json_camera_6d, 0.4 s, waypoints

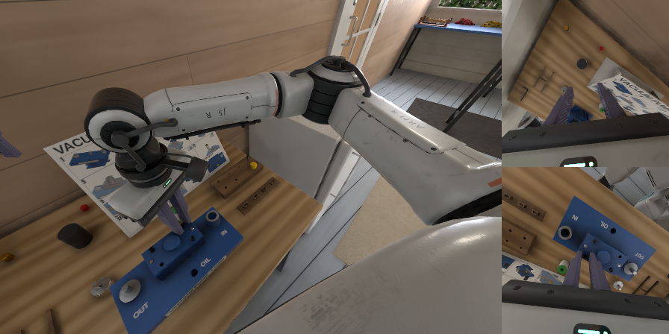R -155 125 403, 0 70 72, -37 67 -65, 17. L -454 -6 318, 0 70 72, -1 -72 70, 54. Base. Camera 1311, 0 -70 -72
{"right": {"position": [-0.155, 0.125, 0.403], "rotation": [0.930, 0.265, -0.256, -0.368, 0.665, -0.649], "gripper": 0.017}, "left": {"position": [-0.454, -0.006, 0.318], "rotation": [-1.000, 0.010, -0.007, -0.012, -0.718, 0.695], "gripper": 0.054}, "base": [0.000, 0.000, 0.000]}

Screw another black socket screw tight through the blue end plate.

{"right": {"position": [-0.156, 0.124, 0.403], "rotation": [0.907, 0.304, -0.292, -0.421, 0.652, -0.631], "gripper": 0.000}, "left": {"position": [-0.454, -0.006, 0.318], "rotation": [-1.000, 0.010, -0.007, -0.012, -0.719, 0.695], "gripper": 0.054}, "base": [0.000, 0.000, 0.000]}
